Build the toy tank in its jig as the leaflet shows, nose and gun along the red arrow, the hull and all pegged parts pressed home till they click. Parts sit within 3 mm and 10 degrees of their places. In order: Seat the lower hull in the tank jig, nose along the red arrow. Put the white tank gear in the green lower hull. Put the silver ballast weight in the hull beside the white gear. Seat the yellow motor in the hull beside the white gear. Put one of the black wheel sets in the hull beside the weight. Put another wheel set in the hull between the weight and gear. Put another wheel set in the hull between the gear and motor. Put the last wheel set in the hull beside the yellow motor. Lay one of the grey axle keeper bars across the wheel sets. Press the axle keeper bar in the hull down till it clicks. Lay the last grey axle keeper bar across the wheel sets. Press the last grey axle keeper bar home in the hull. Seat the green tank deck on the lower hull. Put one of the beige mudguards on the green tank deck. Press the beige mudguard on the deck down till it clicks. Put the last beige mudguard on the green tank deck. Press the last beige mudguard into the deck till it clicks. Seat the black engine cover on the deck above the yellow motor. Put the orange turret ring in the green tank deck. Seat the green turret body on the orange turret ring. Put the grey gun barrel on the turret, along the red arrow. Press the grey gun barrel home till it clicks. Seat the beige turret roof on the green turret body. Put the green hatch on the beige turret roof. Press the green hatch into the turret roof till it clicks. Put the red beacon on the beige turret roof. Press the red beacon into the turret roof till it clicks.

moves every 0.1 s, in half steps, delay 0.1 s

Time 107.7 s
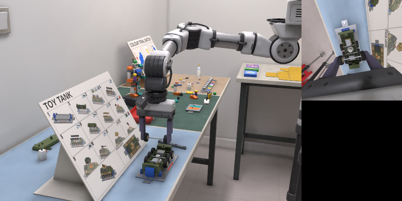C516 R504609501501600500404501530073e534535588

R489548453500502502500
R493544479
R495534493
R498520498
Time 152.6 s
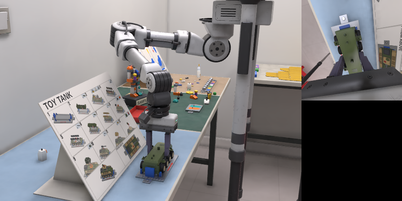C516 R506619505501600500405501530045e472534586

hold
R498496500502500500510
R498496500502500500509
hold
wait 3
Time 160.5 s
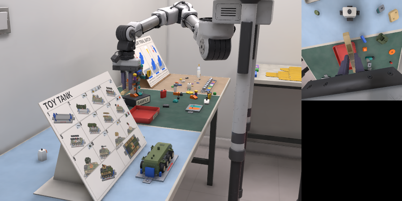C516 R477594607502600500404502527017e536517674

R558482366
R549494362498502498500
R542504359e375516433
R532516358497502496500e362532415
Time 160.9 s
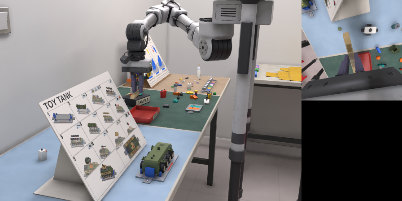C516 R488591581503600500404503528017e521515667

R522526355e363526392
R516532356498502498500e376510372
R516534356
R514534359498502498500
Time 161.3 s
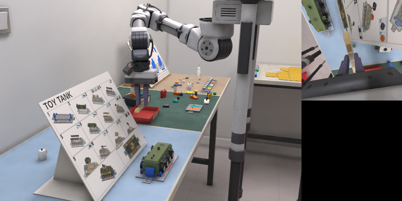C516 R493596553505600499404505529017e494519646

R512536359
R512536359498502498500
R513534363498502498500
R511532381
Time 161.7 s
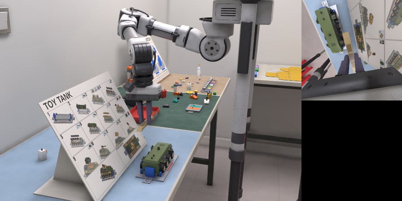C516 R496603526506600499405506530017e478522617

R508530404
R505532435
R502534461
R502528484
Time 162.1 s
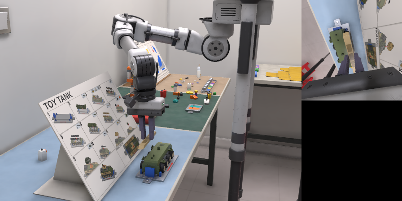C516 R498609508506600499405507530017e473528596

R499518494
hold
R500504500
hold
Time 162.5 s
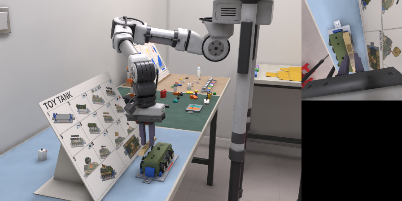C516 R498613507506600498405506530017e473530593

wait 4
R500506500497500492500
R500514502494500485500
R498516502
R498514500
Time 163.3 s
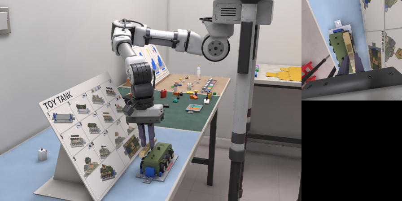C516 R498614507513599496406513530017e472533595

R500510498
R500508500
R498506500
R500506500
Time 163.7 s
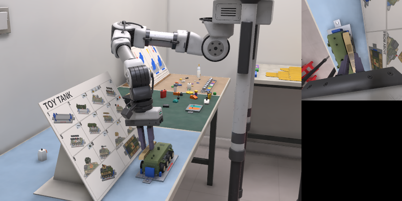C516 R498616507513599495406514530017e472535596

R500506500
hold
hold
hold
R498502500500500500506
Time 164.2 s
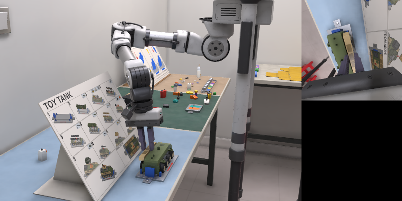C516 R498617507513599495406514530017e472535596

hold
hold
hold
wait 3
R500494502
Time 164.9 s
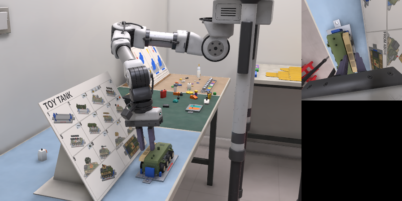C516 R498617507513599495406514530023e472535596

R498488502
R494488503503500506500
R488494502506500513500
R486500502507500517500
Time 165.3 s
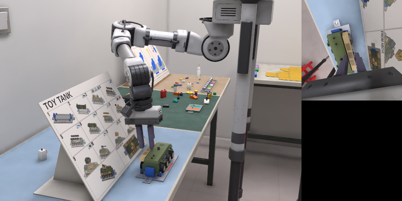C516 R498615508511599496405511530023e472534596

R484502504507500517500
R489506506504500512500
R494512503503500508500
R498518500
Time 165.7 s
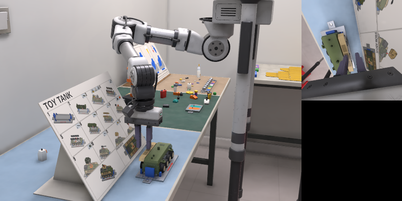C516 R495616508501600500405501531023e473530593

R500522500
R500526500
R500532500
hold
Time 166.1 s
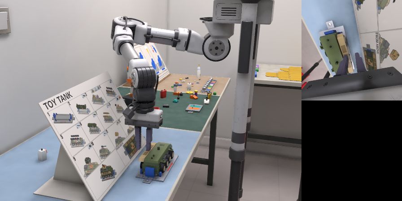C516 R495617508500600500405500530022e472530592

hold
R498520500
R500508500
R500506500
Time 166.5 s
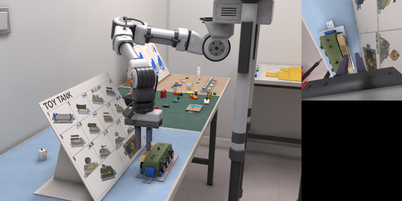C516 R495617508501600500405500530023e472530592

hold
R500506500
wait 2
R500490500
R500470502
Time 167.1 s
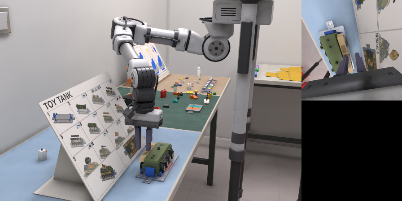C516 R495617508500600500405500530023e473530592

R499440510
R498420527498502500511
R492422560
R487436591
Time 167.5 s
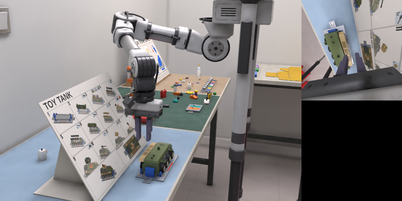C516 R495607511500600500405500531023e474524596

R482448616
R482454628502502500500
R481456634
R483456634502502498500e571488641
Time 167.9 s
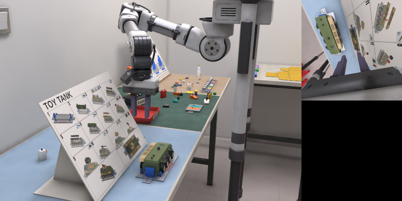C516 R491595531499600499405500532034e480517620

R481456634e585496639
R481456634500502500500
R481456634502502500500
R483456634502504500500
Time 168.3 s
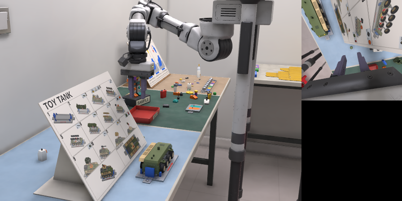C516 R488586558500600499406500533034e497515647

R481456632
R481456634
R481456634
R483456634500502500500
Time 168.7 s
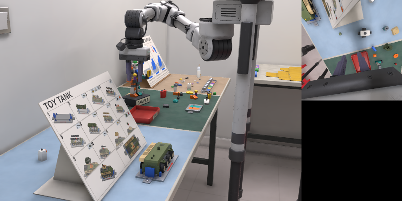C516 R484577584500600500406500535034e520516667

R481456632
R481456634500504500500
R481460634
R481466636
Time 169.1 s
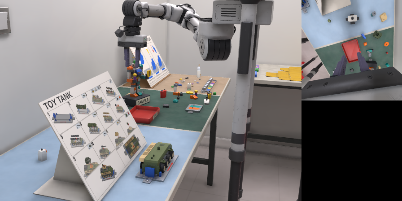C516 R480569610499600499407500536034e542520677

R479472636502502500500e566490507
R477478637e557478500
R478486639502502500500e542488500
R478492641502502500500
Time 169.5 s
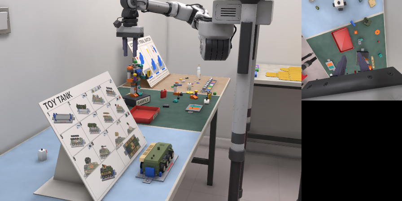C516 R476562637500600499407500537034e555520679

R478498641
R478500639500504500500e508496499
R478502639e501482496
R478502639e489486495
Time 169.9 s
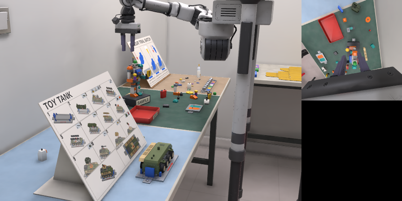C516 R472562665500600499408501539034e559521679

R477514633502502502500
R479530622
R482560598
R486590571502502500500
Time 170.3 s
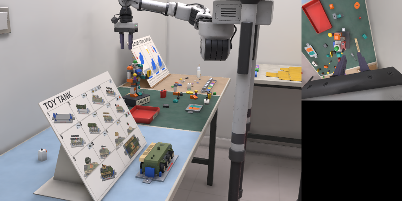C516 R468564691500600499408501540034e556521679

R490620544
R494634527
R496640517
R498634516
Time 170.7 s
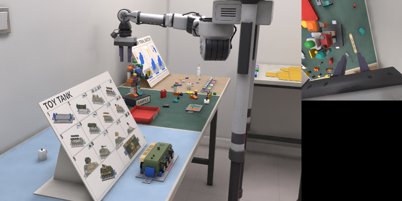C516 R466585702501600499409501541034e554532681

R498616512
R499594508
R499570504
R501552504
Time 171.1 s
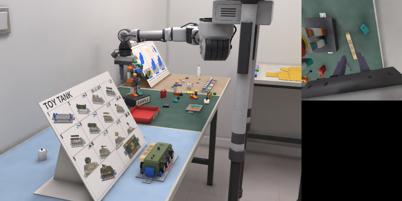C516 R466608704501600499409501541034e554544682

R500532502
R500518500
R500506500
R500502500
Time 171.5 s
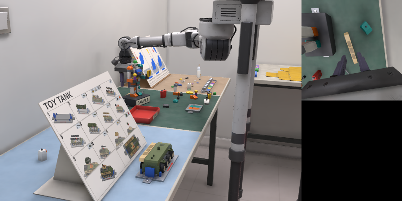C516 R466616705500600500409500541034e553548682

hold
hold
R500500500
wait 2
R500512500500498500500
R500526500500496500500
R502544500500492500500
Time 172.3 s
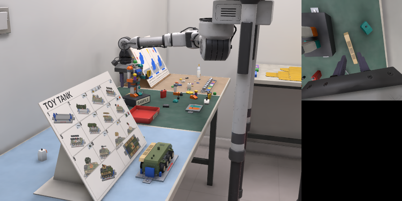C516 R466617705500600500408500540034e553548682

R500554502500490500500
R500550502502490500500
R500538500
hold
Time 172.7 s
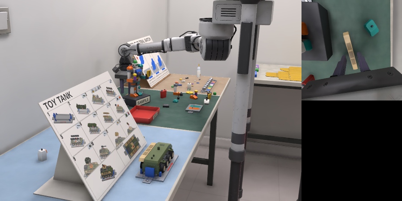C516 R466627705501600500406501535034e553552682

R502506500
hold
R500500500500500500481
hold
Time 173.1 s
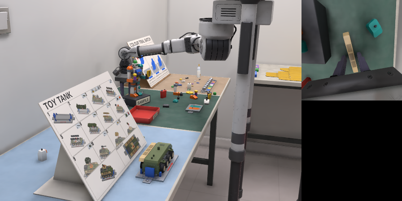C516 R466629705500600500406500534034e553554682

hold
hold
R500500502
R500500502500500500497
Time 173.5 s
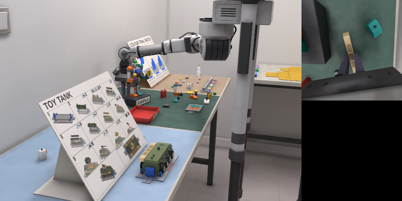C516 R466629705500600500406500534017e553554682

hold
hold
R500484500
R500460498
R500424500
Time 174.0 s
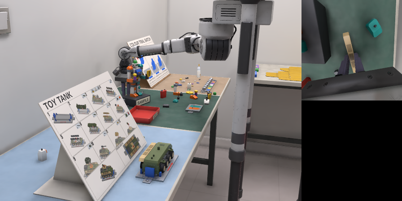C516 R466628705500600500406500534017e553553682

R500396498
R500370500
R500358498498500500500
R500352498
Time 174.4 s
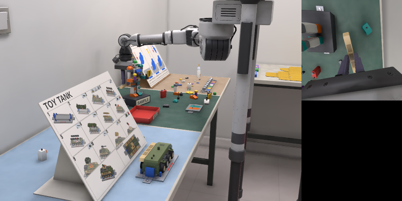C516 R466609705500600501406500534017e554543682

R499354496e497436492
R501354492
R504360483
R508378460500500500500
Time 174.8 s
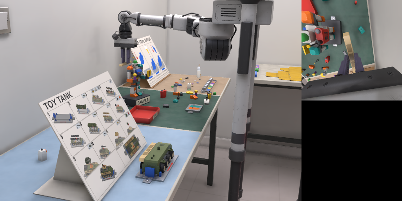C516 R466584705500600500406500534017e554530681

R515404433
R522438400500498500500
R529466377500498502500
R533488362
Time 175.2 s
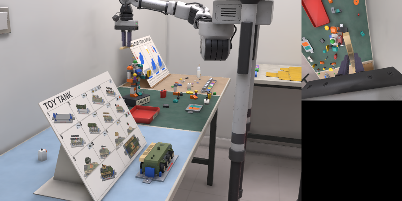C516 R469560692500600500406500534017e557519679

R532498358
R532502356
R532502356
R534502356500498500500
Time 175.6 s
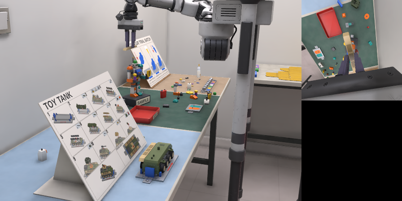C516 R476558665499600501406498534017e565515678

R532502356498498502500
R532502356
R531502354e463488495
R531502354500500500500e443496500
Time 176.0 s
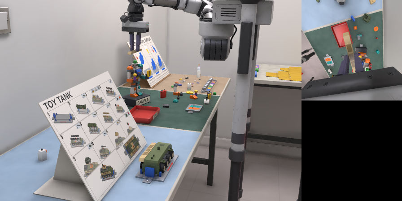C516 R482558637498600501406497533017e564511676

R531502354e428490494
R531502354498498502500e409494489
R531502354e388500482
R531502354e366506471
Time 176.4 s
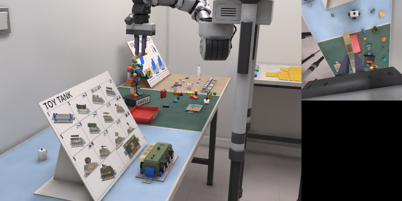C516 R489558608497600502405496532017e551508674

R531502354498500500500e355496450
R531508354e346498429
R531516354e336512411
R532532358498498500500e341516392
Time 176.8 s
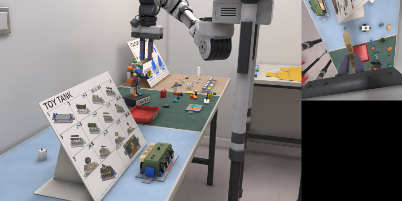C516 R496558580496600502405495532017e524508665

R531548362e357514377
R530566368e370528367
R526578375498500502500e385536361
R525588379
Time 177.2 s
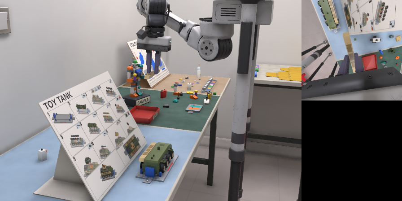C516 R501565557496600502405495531017e495511642

R525592381
R528592383
R526592383498500502500e454528351
R524592385
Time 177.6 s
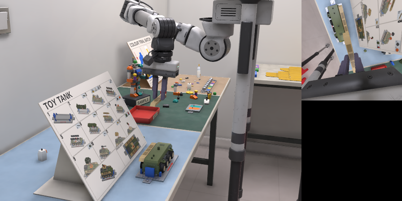C516 R507584531495600503405494531017e479514614

R524590387
R522580402498498500500
R519570420
R511560448
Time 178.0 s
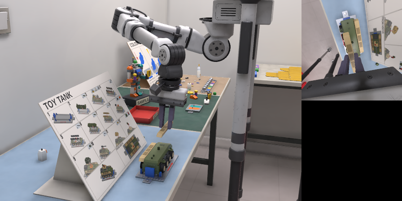C516 R512601510494600503405493531017e474522586

R504550469
R500534486
R499520494
R500510500
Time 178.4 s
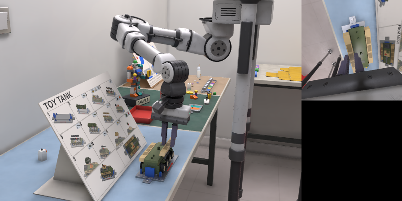C516 R514611502494600502405493530017e474528577

hold
hold
hold
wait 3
R498508500503500508500
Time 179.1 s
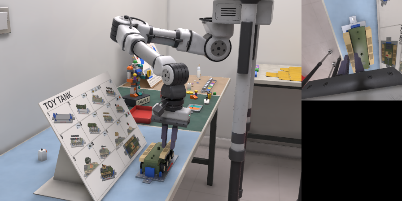C516 R514613502494600502405493530017e474528577

R498514498504500516500
R500516498
R500514500
R500510500
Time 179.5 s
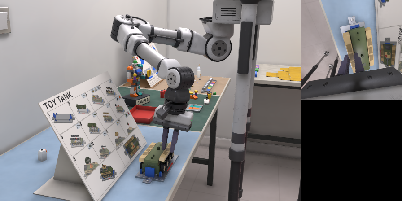C516 R514615502487599504406486530017e475527573

R500508500
R500506500
R500506500
R500506500
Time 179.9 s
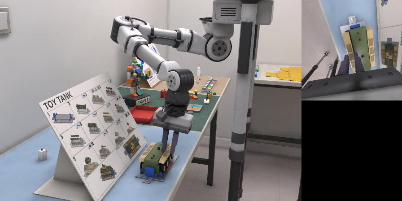C516 R514616502487599504406487530017e475528572

hold
hold
hold
R498502500500500500506
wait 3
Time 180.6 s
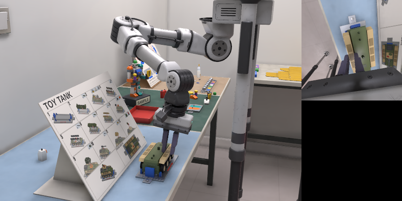C516 R514617502487599504406487530017e475529572

hold
hold
R500498500
R502492500500500498500
R508488497497500492500
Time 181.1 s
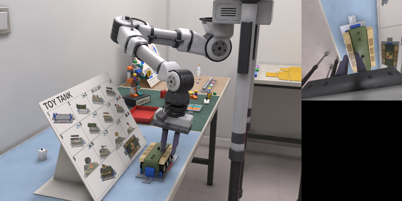C516 R514617502487599504406487530023e475529572

R516492496493500483500
R518500495493500481500
R514510496496500484500
R508516497499500492500
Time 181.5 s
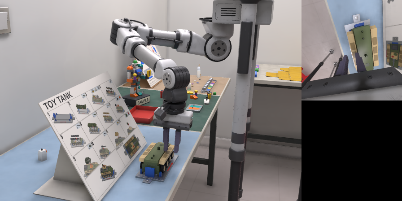C516 R517615501497600500405497530023e474531576

R504522497499500496500
R502524498
R500530498
R500534498
